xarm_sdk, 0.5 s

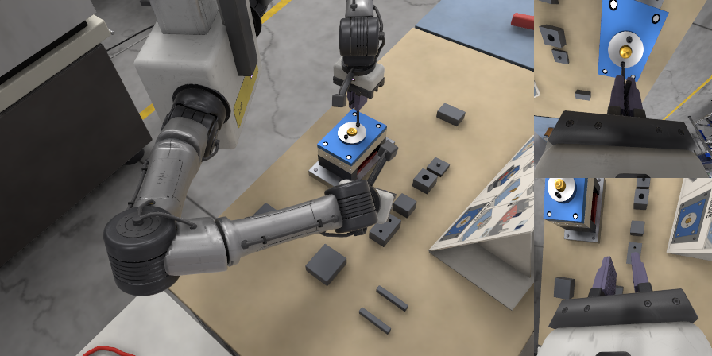R 430 -304 178, 16 63 -76, 97 -24 0, 26. L 373 -60 192, 0 0 -100, -90 44 0, 4. Base. Camera 459 -827 967, -25 55 -80, 96 22 -15
right.set_servo_cartesian([430.0, -303.8, 178.5, 179.8, -40.5, 76.0])
right.set_gripper_position(238)
left.set_servo_cartesian([373.0, -60.3, 192.1, 179.9, -0.3, -116.1])
left.set_gripper_position(37)
base.move(0.0, 0.0, 0.0)

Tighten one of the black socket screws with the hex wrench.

right.set_servo_cartesian([430.1, -303.5, 178.6, 179.7, -40.5, 76.0])
left.set_servo_cartesian([373.2, -59.7, 186.5, 179.9, -0.3, -120.8])
left.set_gripper_position(0)
base.move(0.0, 0.1, 0.0)
